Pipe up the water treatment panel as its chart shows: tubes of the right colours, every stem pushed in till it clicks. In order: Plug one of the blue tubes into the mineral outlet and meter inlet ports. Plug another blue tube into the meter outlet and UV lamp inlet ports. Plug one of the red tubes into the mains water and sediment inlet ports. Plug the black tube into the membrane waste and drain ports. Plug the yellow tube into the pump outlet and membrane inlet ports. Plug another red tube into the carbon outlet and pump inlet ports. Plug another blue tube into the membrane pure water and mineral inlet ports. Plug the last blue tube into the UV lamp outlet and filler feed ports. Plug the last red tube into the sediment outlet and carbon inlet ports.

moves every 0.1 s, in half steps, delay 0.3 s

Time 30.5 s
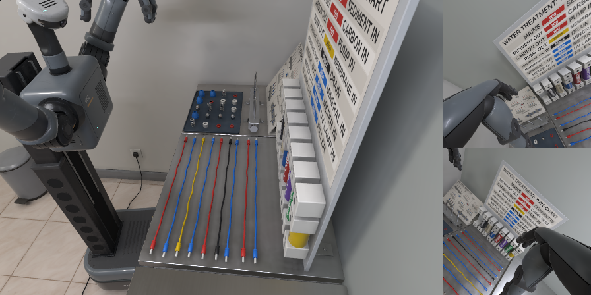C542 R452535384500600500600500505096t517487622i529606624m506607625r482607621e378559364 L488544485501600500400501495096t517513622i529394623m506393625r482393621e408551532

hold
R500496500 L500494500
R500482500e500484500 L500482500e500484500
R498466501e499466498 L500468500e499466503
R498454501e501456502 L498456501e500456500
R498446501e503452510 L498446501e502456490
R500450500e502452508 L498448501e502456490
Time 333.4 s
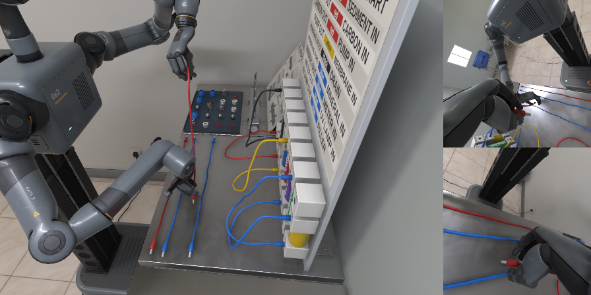C542 R469688401544590499435532569023t517527624i525566625m506567625r486566621e398644333 L471601453535593489561486578003t516460623i525439625m506442625r487449620e430596539

Rt502514495i499490496m500497498
Rt503521492i499487495m500495497r500496500
Rt502514495i499491497m500497498
Ri499490497
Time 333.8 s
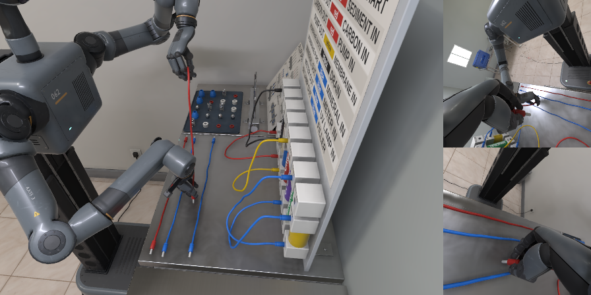C542 R469688401544590499435532569008t517534624i525559625m506560624r487556621e398644333 L471601453535593489561486578003t516460623i525439625m506442625r487449620e430596539

Rm500496499
hold
hold
R500496500 L500500500
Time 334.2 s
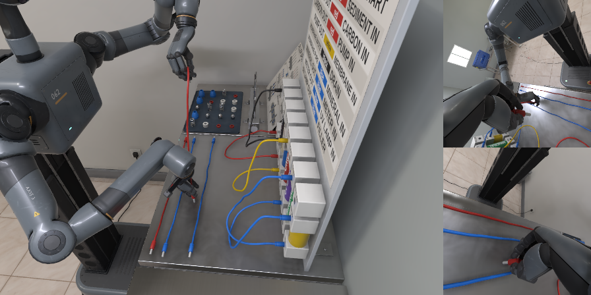C542 R469688401544590499435532569006t516537623i525559625m506560624r487554621e398644333 L471601453535593489561486578003t516460623i525439625m506442625r487449620e430596539

R500490500 L503502501503504496500
R499472498499498498500 L507506501511514490500
R501456497498496496500 L512510501517524485500
R504454491494488489500 L517516502524534476500
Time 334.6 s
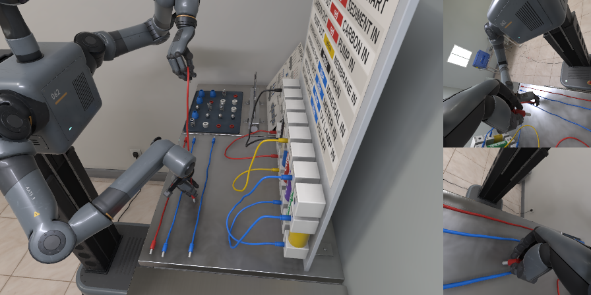C542 R469688401544590499435532569006t516536623i525559625m506559624r487554621e398644333 L471601453535593489561486578003t516460623i525439625m506442625r487449620e430596539

R505460484487478480500t503512496m500497498 L520520503530540471500
R505476479482468469500 L522522504533542467500e516484483
R508490476478462462500 L523522506533544467500e509464491
R509498473475458461500 L522520507533544467500e503464496
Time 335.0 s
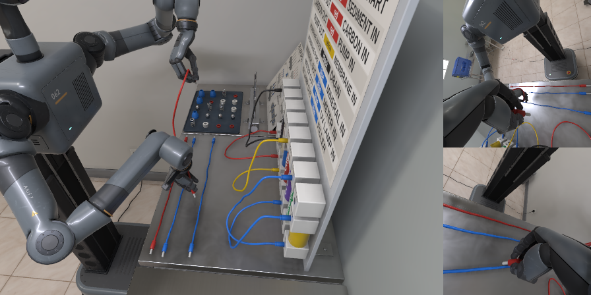C542 R469679400549587500432539563006t516537623i525559625m506559624r487554621e399641331 L475604453547588494572466560003t516460623i525439625m506443624r487449620e434595536

R510500472474456459500t503514496m500496499r500499500 L522520507533544467500e498468501
R511502469474458459500t503513496e468482469 L523522509533544467500e498478501
R511500469474458459500t503514495e463482468 L524524508533544467500e498492501
R511502469476456458500t503516494i499488496m500495498 L524524508533544469500
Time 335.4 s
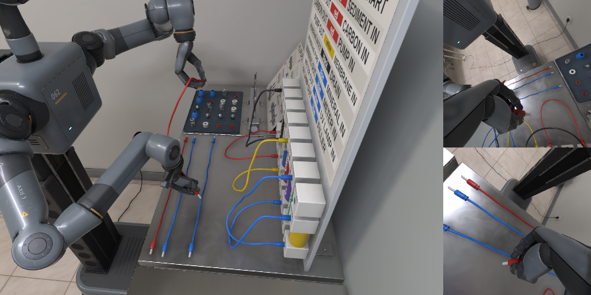C542 R472676394571570504433567533006t516537623i525559625m506559624r487554621e397637325 L481608454566575495574436522003t516460623i525439625m506443624r487449620e436589533

R513500468476456458500t503514495i499489496m500496498 L524522508533544469500
R514500470474458459500t503515495i499488496m500495498 L525524509533544467500
R518502470475460461500t504517493i499487495 L525524509531542468500
R535502473481468467500t504519493m500494498 L530522509529540469500
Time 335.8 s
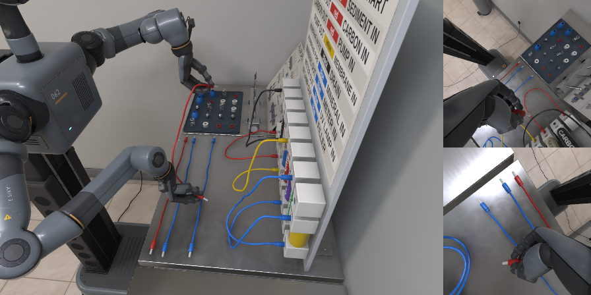C542 R476676388586547519453588498006t515537623i525559625m506560624r487553621e389632318 L487613456580559487556420480003t516460623i525439625m506443624r487449620e435587534

R558502477487476475500 L539518507526538473500
R584502483494486488500t504518493m500494497 L560514503519526481500
R600502489498496496500 L580510501511514487500
R603500498502500499500e564514532 L590506507504508495500
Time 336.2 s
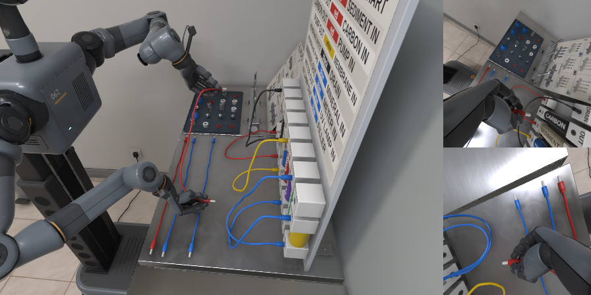C542 R482675382588528537481595473005t515537623i525559625m506559625r487553621e382626313 L493617457586543473525418448003t516460623i525439625m506443624r487449620e433589537

R597502508504500500500e562518537 L589502515
R585500521509500500500 L578498525
R573498532513502500500 L568500530
R562500537512502501500 L559504523
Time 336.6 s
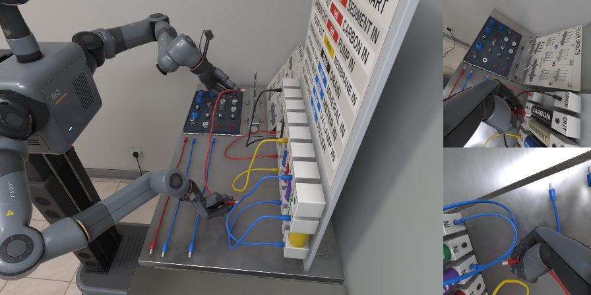C542 R500675381588525541487595471005t515537623i525558625m506559624r487553621e393627317 L508619457586540467513422439003t516460623i525439625m506443624r487449620e434591535

R556504538509500500500 L553508511
R547506539 L544516493499498498500
R539508536 L536520479
R532508535 L530522471
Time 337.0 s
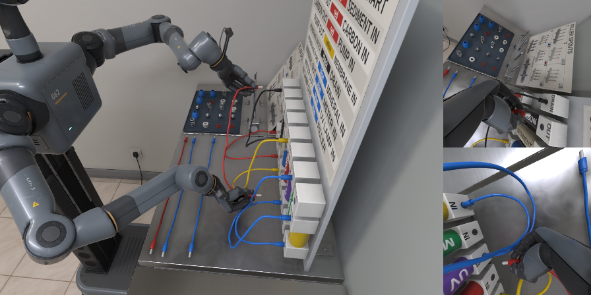C542 R519675388588521543487597479005t515537623i525558625m506559624r487553621e405630326 L525619462586540467513422439003t516460623i525439625m506443624r487449620e436592533

R529506534t504517494 L528520472
R526504532t503515495i499489496m500495498 L525518478
R522504525t503513496i499490497 L519514484
R512504514m500496499 L511508490
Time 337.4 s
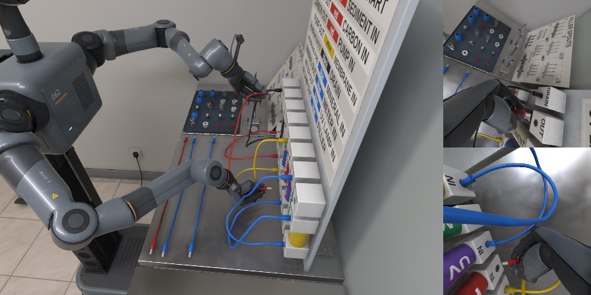C542 R528677396588520543488597481005t515537623i525558625m506559624r487553621e414632334 L534624458586539467513422439003t516460623i525439625m506443624r487449620e441594527

R504500507 L504502495
L499500498
hold
R500500500
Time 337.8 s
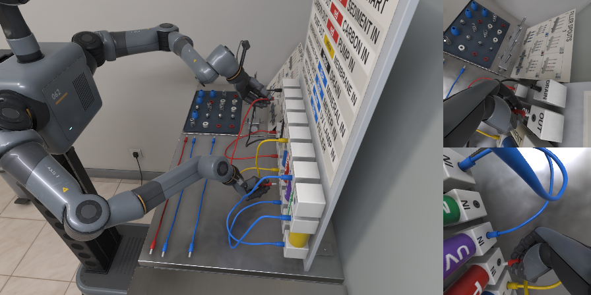C542 R532678400588520543487597481006t515537623i524558625m506560625r487553621e418632340 L538627455586539467513422439003t516460623i525439625m506443624r487449620e444596522

hold
L500500500
hold
hold
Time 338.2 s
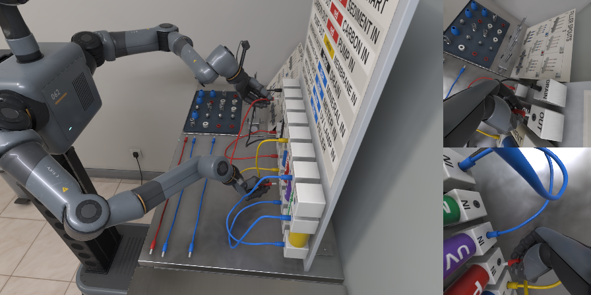C542 R532678400588520543487597481006t515537623i524558625m506560625r487553621e418632341 L537627454586539467513422439003t516460623i525439625m506443624r487449620e444596522

hold
hold
hold
hold
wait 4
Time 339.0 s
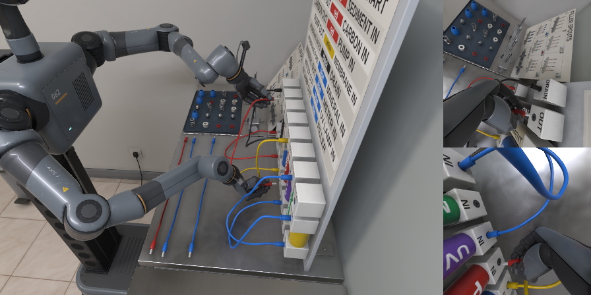C542 R532678400588520543487597481006t514537623i524558625m506560625r487553621e418632341 L537627454586539467513421439003t516460623i525439625m506443624r487449620e444596522

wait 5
Rt505514495m500495497
hold
hold
hold
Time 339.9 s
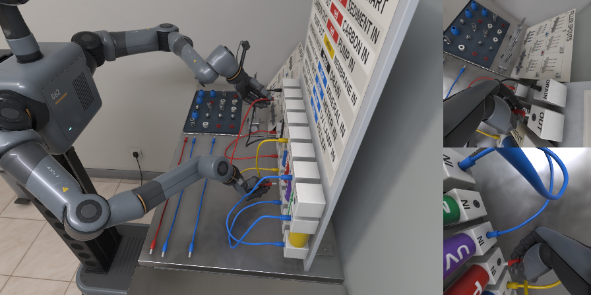C542 R532678400588520543487597481006t514537623i524558625m506560625r487553621e418632341 L537627454586539467513421439003t516460623i525439625m506443624r487449620e444596522

hold
hold
hold
hold
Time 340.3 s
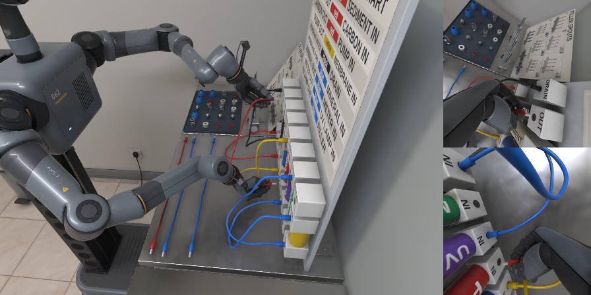C542 R532678400588520543487597481005t515537623i524558625m506559624r487553621e418632341 L537627454586539467513421439003t516460623i525439625m506443624r487449620e444596522

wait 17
Rt503513496i499490496m500496499
hold
hold
hold
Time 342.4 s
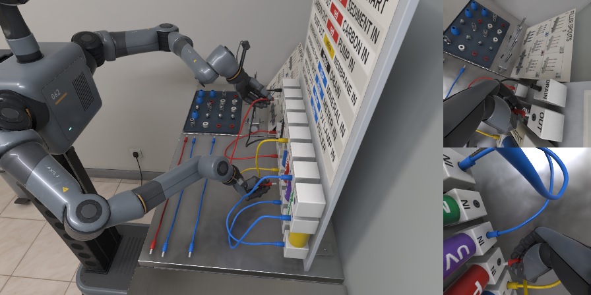C542 R532678400588520543487597481005t515537623i524558625m506559624r487553621e418632341 L537627454586539467513421439003t516460623i525439625m506443624r487449620e444596522

hold
hold
hold
hold
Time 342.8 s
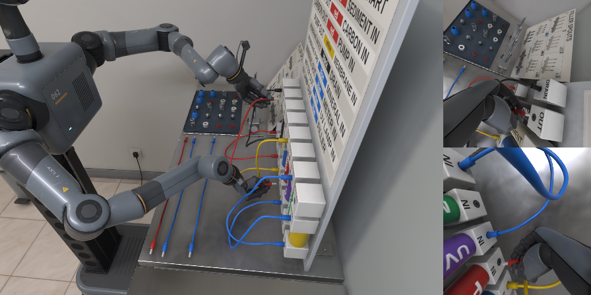C542 R532678400588520543487597481006t515537623i524558625m506559625r487553621e418632341 L537627454586539467513421439003t516460623i525439625m506443624r487449620e444596522

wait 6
R504498498501504506500 L502500499500502500500
R508498498501506511500 L508500498500506500500
R512500501502506512500t504515495 L513500500500508500500
R514502502500506513500t504514495m500495498r500499500 L515502499498506501500
R513500500500504509500 L515502499498504501500
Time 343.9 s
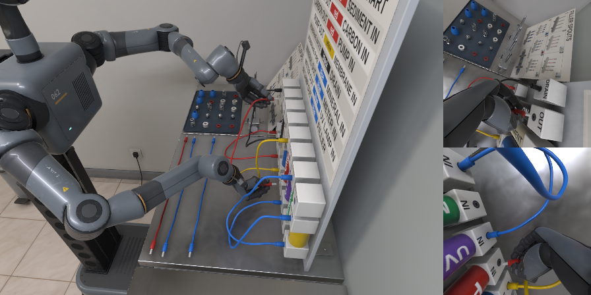C542 R532678400588521542486597481005t515537623i524558625m506559625r487553621e419632341 L537627454586539467512421439003t515460623i525439625m506443624r487449620e444596522

R512500501 L512502498500502500500
R506502499 L508500498
R504500500 L505498497
hold
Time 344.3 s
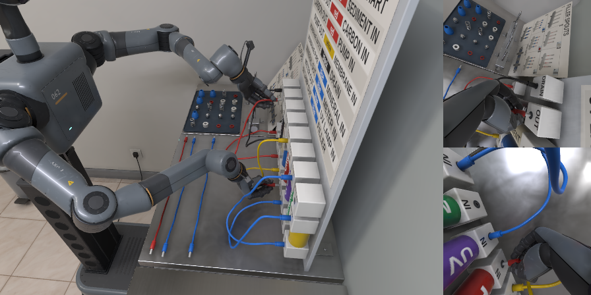C542 R535678400588528539477596483005t515537623i524558625m506559625r487552621e423629344 L541627454584539463510421439003t515460623i525439625m506443624r487449620e444596521

hold
hold
R506500499t504517494i499488496
R510500497t504521492i499486495m500493497
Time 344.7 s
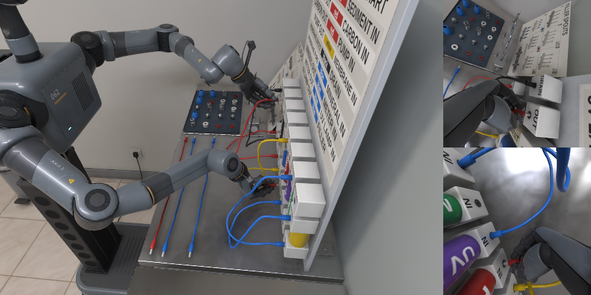C542 R536678400588528539477596483005t515537623i524558625m506559625r487552621e423629345 L541627454584540463510421439003t515460622i525438625m506443624r487449620e445597520

R512500498t505523491i499485494
R513500500t506526489i499483493m500491496
Rt507528487i498481492
Rt507530486i498480492m500490496
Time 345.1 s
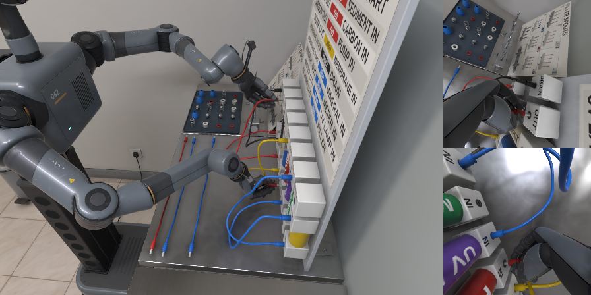C542 R537678400588528539477596483005t514537623i524558625m506559625r487552621e424629345 L541627454584540463510421439003t515460622i525438625m506443624r487449620e445597520

hold
Ri498480491m500489495r500499500
Ri498479491
hold
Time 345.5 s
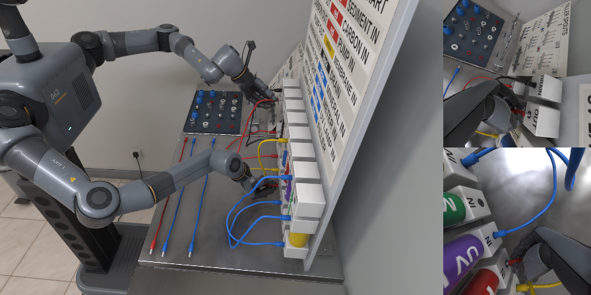C542 R538678399588529539477596482004t514538623i524558625m506559625r487552621e424629346 L541627454584540463510421439003t515460622i525438625m506443624r487449620e445596520

hold
L503500501
L500502500
L497504499
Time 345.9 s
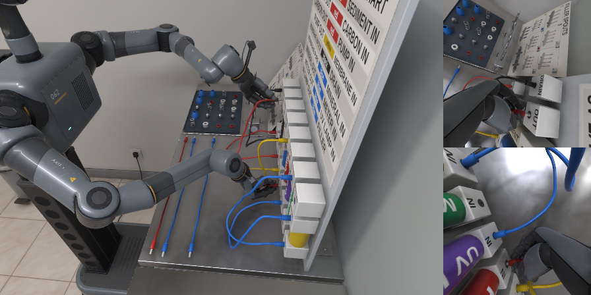C542 R538678399588529539477596482004t513539623i524557625m506560625r487551621e424629346 L541627453584540463510421439003t515460622i525438625m506443624r487449620e445596520

L497504499
L502502499
L509502500
L509502500
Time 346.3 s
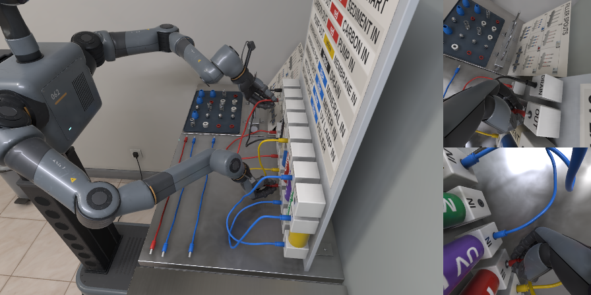C542 R538678399588529539476596483004t513538623i524557625m506560625r487551621e424629346 L541627453584539463510421439003t515460623i525438625m506443624r487449619e445597520

L506500499
hold
hold
hold
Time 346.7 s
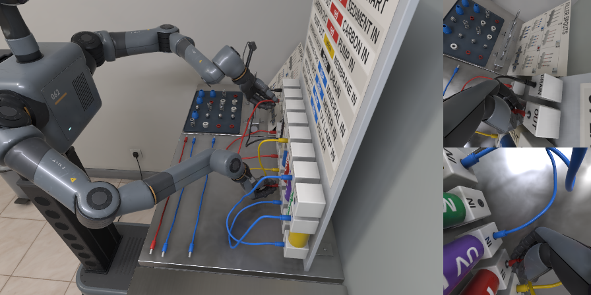C542 R538678399588529539476596483004t513538623i524557625m506560625r487551621e424629346 L542628453584540463510421439003t515460623i525438625m506443624r487449619e445597520

hold
L506500499t504479491i499515495m500507497
L511500499t505473487i499518493m500509496r500501500
L512500501i498519493
L512500501t506473487
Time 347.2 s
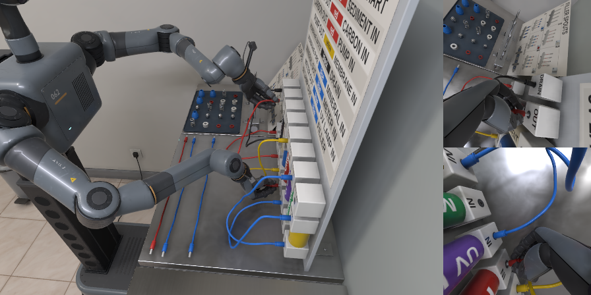C542 R538678399588529539476596482004t513538623i524557625m506560625r487551621e424629346 L542628453584540463510421439003t515460622i525438625m506443624r487449619e445597520

L511500499r500501500
hold
hold
hold
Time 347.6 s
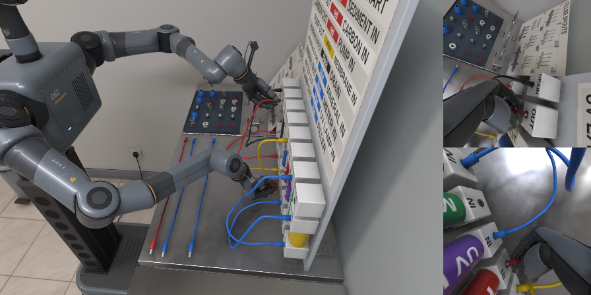C542 R538678399588529539476596482004t513538623i524557625m506560625r487551621e424629346 L544628453584540463510421439002t515459622i525438625m506443624r487450620e445597519

L508502498
L512502498
L521502496
L526502493
L527502495
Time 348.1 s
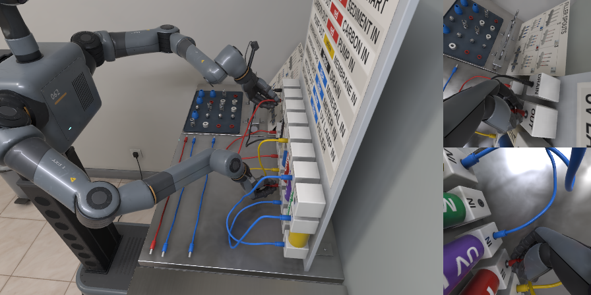C542 R538678399588529539476596482004t513538623i524557625m506560625r487551621e424629346 L544628453584540463510421439002t515458622i525438625m506443625r487450620e446597518

L524504494
L522504495
hold
R505504502 L524504494
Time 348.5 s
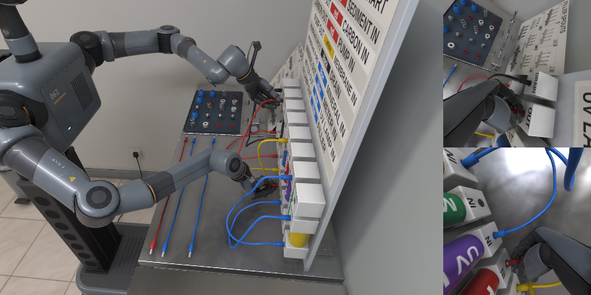C542 R538678399588528538477596482004t513538623i524557625m506560625r487551621e425629346 L545628453584540463511422439001t514458622i525438625m506443625r487450620e447597516

hold
hold
R510504502 L521504493
R514504502 L518502495
R521504501 L514502497
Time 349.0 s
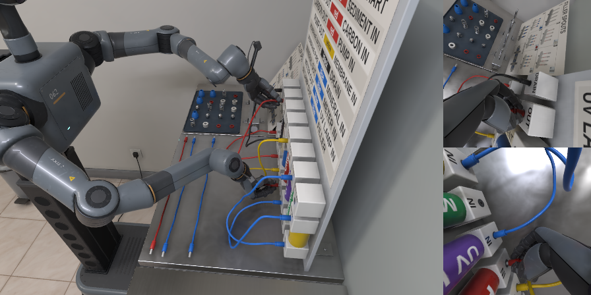C542 R537678399588528538477596482004t514538623i524558625m506560625r487551621e425629347 L546628453584540464511422439001t514458622i525438625m506443625r487450620e447597516

R528504501 L508500498
R530502500 L506500499
R527502500 L505500497
R522502502 L504500500t506474487i498521492m500511495r500501500
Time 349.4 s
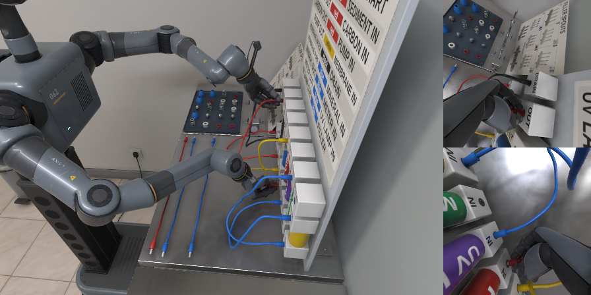C542 R538678399588529539476596483003t512539622i524557625m506560625r487551621e425628347 L545627453584540463511422439001t515458622i525437625m506442625r487450620e447597516

R522502502500500500500
hold
hold
hold
